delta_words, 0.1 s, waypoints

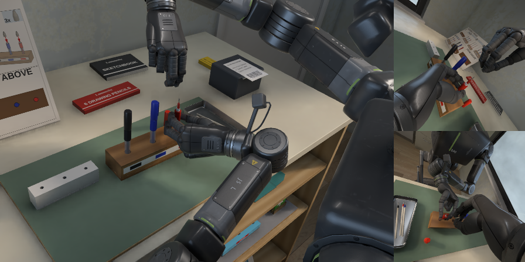R -9 395 703, 0 100 1, 30 1 -95, 2, tips 15 38 124, 24 56 125, 6 54 125, -10 42 56, -22 41 51. L 15 483 686, -48 21 85, 87 0 49, 9, tips 15 -35 124, 24 -59 125, 6 -59 125, -10 -43 56, -22 -42 51. Base. Camera 1376, 7 60 80, 99 -12 0

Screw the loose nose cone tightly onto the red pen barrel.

R right 20 down 21 near 12 ccw 15 tipright 1 close 2t501510497i498494498m500497498r499501499l501499501 L right 0 tipaway 0 close 9t502481493i498509497m500510496r500501500l500500501 B500500500
